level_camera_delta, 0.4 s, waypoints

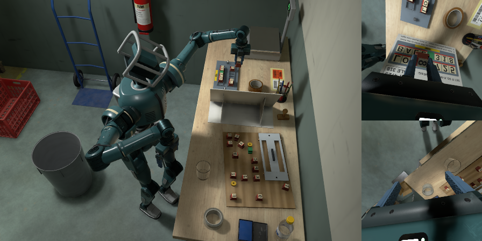R -90 1214 814, 0 100 0, 59 0 81, 110. L 320 1220 1493, 0 100 -1, 99 0 -13, 25. Base. Camera 1560, -2 76 65, 100 3 0

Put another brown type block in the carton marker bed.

R499500499500500500500 L499499499500500500475 B479530602
